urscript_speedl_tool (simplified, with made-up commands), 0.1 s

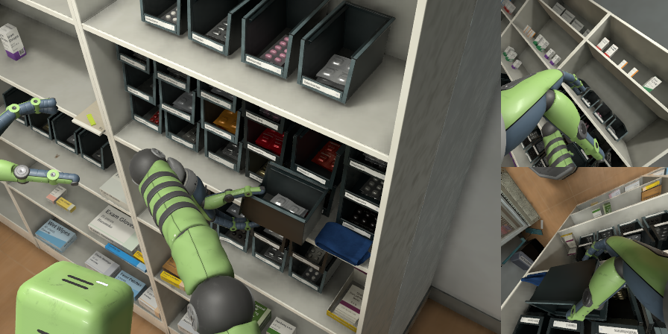R -28 1030 832, 99 11 3, -11 99 8, 102, tips 15 -18 143, 23 98 144, 6 100 144. L -304 623 632, 90 12 42, 39 20 -90, 118, tips 15 27 141, 23 -110 144, 6 -110 144. Camera 1086, -3 74 68, 100 4 0

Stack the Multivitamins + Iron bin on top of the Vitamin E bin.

right: speedl(in_tool([0.000, 0.000, 0.000, 0.00, 0.00, 0.00]), a=5)
right: rq_move(71)
right: set_thumb([0.000, -0.013, 0.025])
right: set_index([0.000, 0.057, -0.001])
right: set_middle([0.000, -0.051, 0.000])
left: speedl(in_tool([0.000, 0.000, 0.000, 0.00, 0.00, 0.00]), a=5)
left: rq_move(0)
left: set_thumb([0.000, 0.000, 0.000])
left: set_index([0.000, 0.000, 0.000])
left: set_middle([0.000, 0.000, 0.000])
